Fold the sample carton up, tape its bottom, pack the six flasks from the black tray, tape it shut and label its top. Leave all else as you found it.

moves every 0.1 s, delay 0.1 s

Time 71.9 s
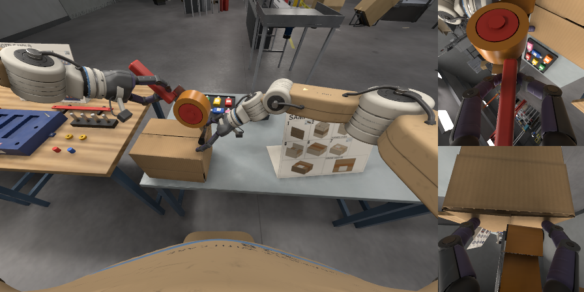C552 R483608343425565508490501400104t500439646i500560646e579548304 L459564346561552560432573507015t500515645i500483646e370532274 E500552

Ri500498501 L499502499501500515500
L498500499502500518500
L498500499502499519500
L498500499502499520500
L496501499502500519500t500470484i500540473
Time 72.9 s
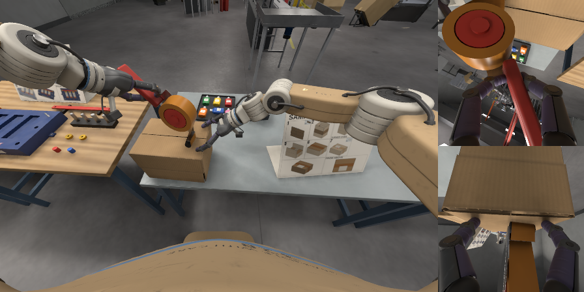C552 R483608344425565508490501400104t500439647i500560646e579548305 L447566347537569563409540510016t500519647i500486643e376522279 E500552

L473504502
L471503502500500502500e489504485
Rt500500499 L471503502500500501500e489504484
L471503502
L472503502500500502500
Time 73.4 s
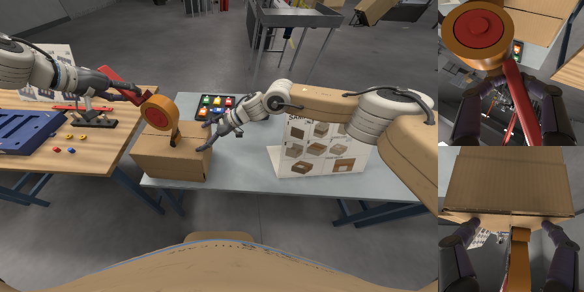C552 R483608344425565508490500400104t500440646i500560646e579548304 L431567349539568562410542510016t500519647i500486643e367527267 E500552

L472503502t500467481i500537478
L472503502500500502500
L472503502
Rt500500501 L473503502500500502500
L472502502
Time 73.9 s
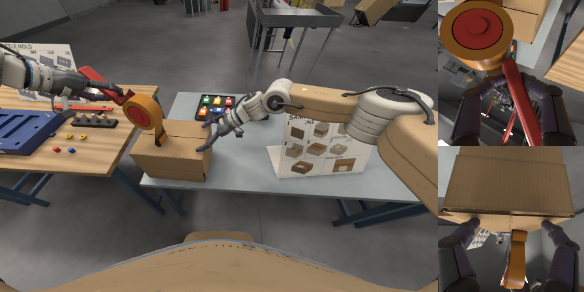C552 R483608344425565507491500400104t500439646i500560646e579548305 L418568350540568562411544510016t500519647i500486643e364530261 E500552

L472502502500499502500
L472502502500499501500
L472503502
Ri500497501 L472503502501500502500
L475502502501500502500t500467480i500537479
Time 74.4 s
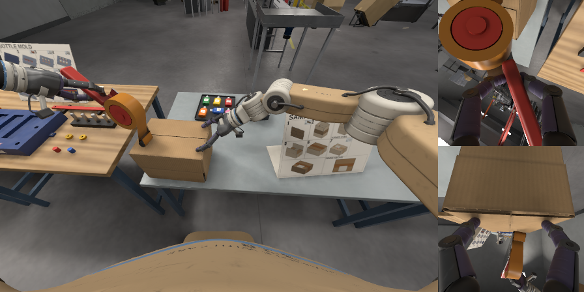C552 R483608344425565508490500400104t500440646i500560647e579548305 L403569352541567562412546509016t500519647i500486643e362532257 E500552

L484501501
hold
L499500499
hold
L500500499500500501500
L501500499499500494500
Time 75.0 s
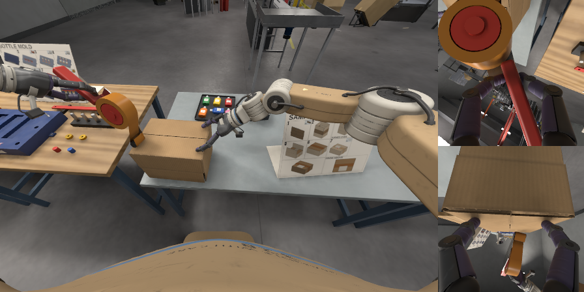C552 R483608344425565508490500400104t500440646i500560647e579548305 L397569352541567562412546509016t500518647i500485644e361532256 E500552

L502499499499500486500
L502498499499500482500
Rt500499500 L502495499499501482500
Ri500497502 L506487498499501486500t500470483i500541475
L510478498500500491500t500472485i500543473
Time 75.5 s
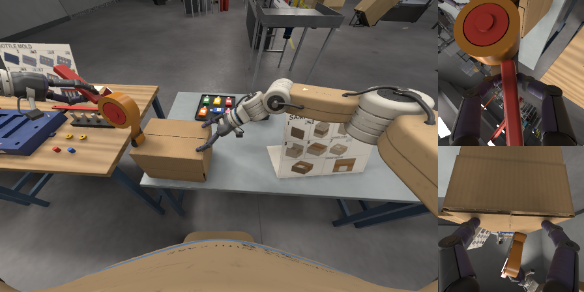C552 R483608344425565508490500400104t500439646i500560646e579548304 L399568352559555559428569507015t500514644i500482647e361535254 E500552

L514472498500500495500t500474486i500545471
Ri500497501 L516471497500500497500
L524473496500500497500e500492501
Rt500503500i500496501 L532479495
Rt500507501i500491501 L541486495
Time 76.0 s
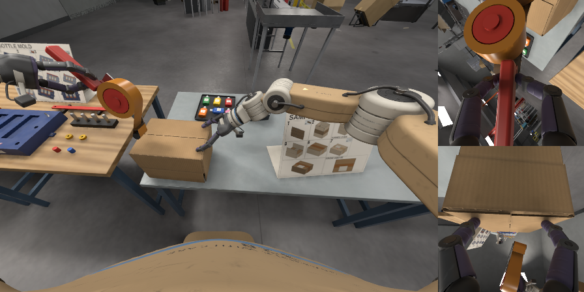C552 R483608344425565507490500400104t500439646i500560647e579548304 L406556351562551560433574507015t500513643i500481647e361532254 E500552

Rt500508501i500489501 L548493494
Rt500507501i500490501 L552495493
Rt500505501i500492501 L552495493t500475487i500546469
Rt500504500i500494501 L551495493
Rt500503500i500495501 L551495493e512492522
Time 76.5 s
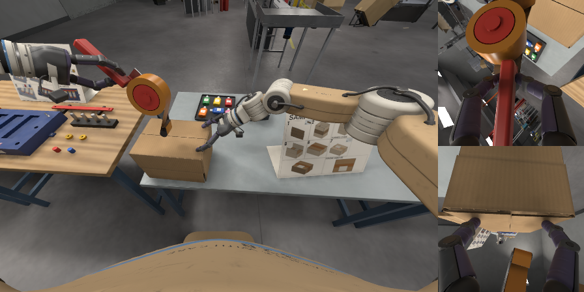C552 R483608344425565508490500400104t500440646i500560646e579548304 L434553348562551560433574507015t500513643i500481647e364530262 E500552

Rt500502500i500496501 L551495493e514490524
L549496493
Rt500501501i500497501 L530496495
L511497497
hold
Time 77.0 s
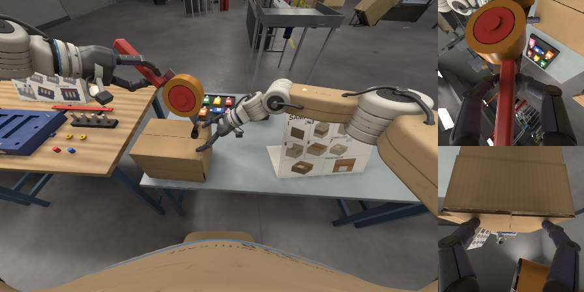C552 R483608343425565508490500400104t500440646i500561646e579548304 L455552346562551560433574507015t500513644i500482647e369527271 E500552

Ri500498501
Rt500501500
hold
L501498500
L500498500
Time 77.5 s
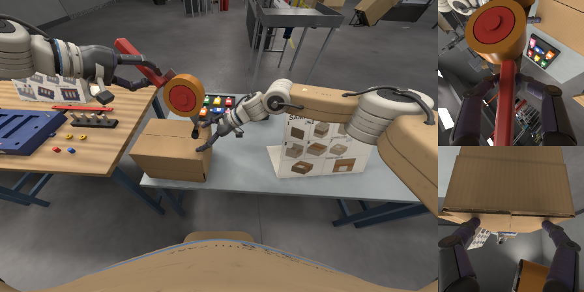C552 R483608343425565508490500400104t500440646i500561646e579548304 L455551346562551560433574507015t500513644i500482647e369527271 E500552

hold
Lt500476488i500546468
hold
hold
L502497494491498501500
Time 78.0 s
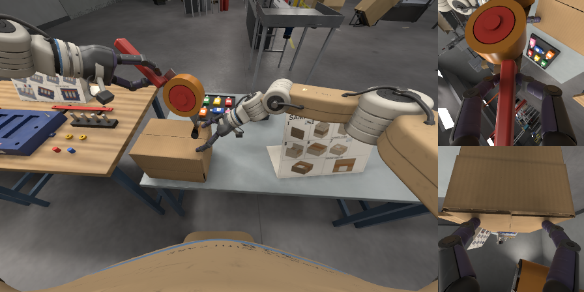C552 R483608343425565508490500400104t500440646i500561646e579548304 L455552346562551560433574507015t500513644i500482647e369527271 E500552

L502496490482496504500
L502494488479495505500
L502494488479494505500
L502495489478494506500
L503496489478495506500e529469514
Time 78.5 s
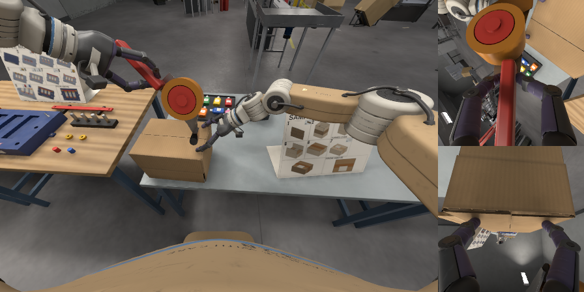C552 R483608343425565508490500400104t500440646i500561646e579548304 L455551342555569547429568482015t500514644i500482647e376517277 E500552

L503496488478495505500e529466508
L502496488478495505500e531467506
L501496489479495506500e535469506
L501496490481495505500e535473506
L501496493488496503500e524483503
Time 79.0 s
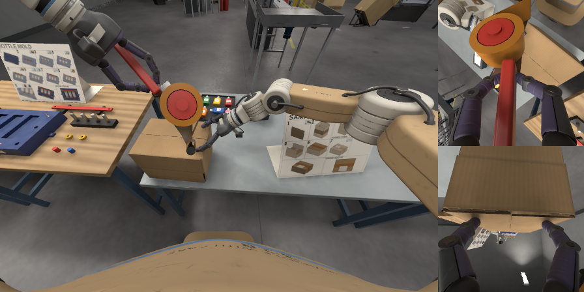C552 R483608343425565508490500400104t500440646i500561646e579548304 L455550336542589519425546452015t500514644i500482647e392500281 E500552

hold
hold
hold
hold
hold
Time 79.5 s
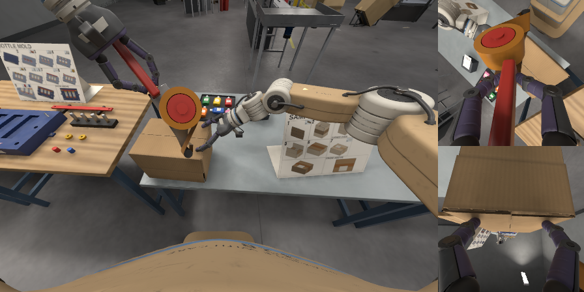C552 R483608343425565508490500400104t500440646i500561646e579548304 L455550334539592511426538445015t500514644i500482647e398496281 E500552

L501499503507504496500i500545467e487505496
L501500507515507493500
L501501508518508492500
L501501509519508492500
L502500509519507492500
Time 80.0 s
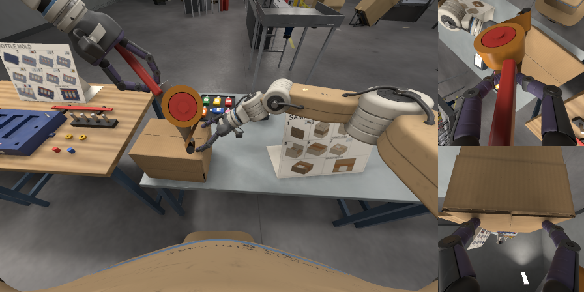C552 R483608343425565508490500400104t500440646i500561646e579548304 L456551338547585525425553461015t500514644i500483647e386503278 E500552

L502501509518507492500
L502501509518508492500
L501501509518508492500
L501501509518508492500
L501501509517507492500
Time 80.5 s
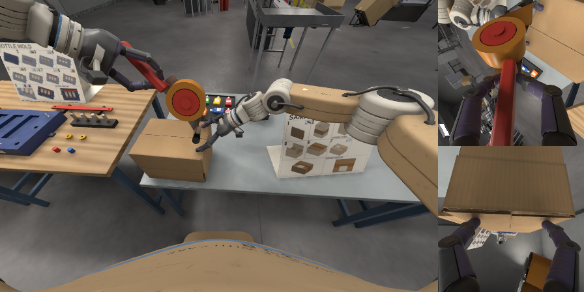C552 R483608343425565508490500400104t500440646i500561646e579548304 L457552344562566543429570493015t500514644i500483647e375515274 E500552

L501499505511504494500
L501498500
hold
hold
L501498499
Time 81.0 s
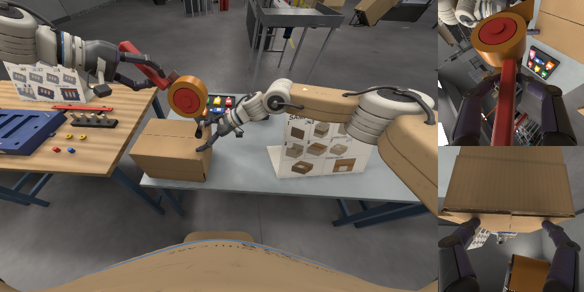C552 R483608343425565508490500400104t500440646i500561646e579548304 L457553346568556547433574506015t500514644i500483647e372519272 E500552

hold
L502504499502499499500t500476488i500545466e501500500
L504514498505495499500
L505519497505494499500
L503518497
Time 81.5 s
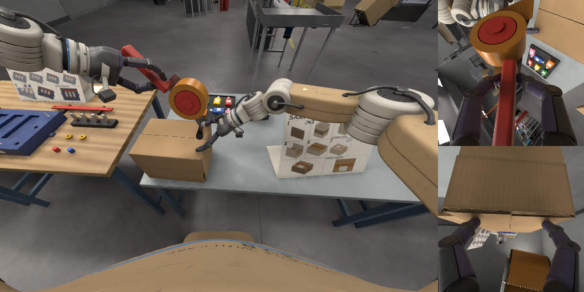C552 R483608343425565508490500400104t500440646i500561646e579548304 L458557346565554553433574507015t500515645i500483647e371521272 E500552

L502516498501499500500
L501513499501500502500
L501508499501500507500
L499504499501500513500
L499501499501500517500
